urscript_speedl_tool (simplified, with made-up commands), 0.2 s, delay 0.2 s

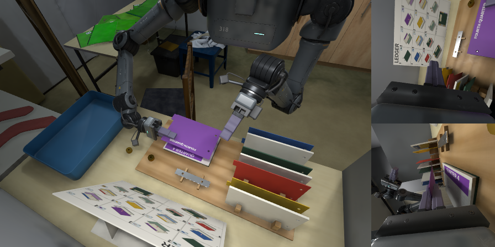R -97 623 447, 90 8 -43, -7 100 3, 5. L 84 445 317, -54 65 -54, 30 74 60, 0. Base. Camera 704, -6 77 64, 100 7 0

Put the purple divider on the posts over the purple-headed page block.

right: speedl(in_tool([0.000, 0.058, 0.005, -0.13, 0.00, 0.04]), a=5)
right: rq_move(255)
left: speedl(in_tool([0.000, 0.000, 0.000, 0.00, 0.00, 0.00]), a=5)
left: rq_move(255)
set_base([0.000, 0.000, 0.00])
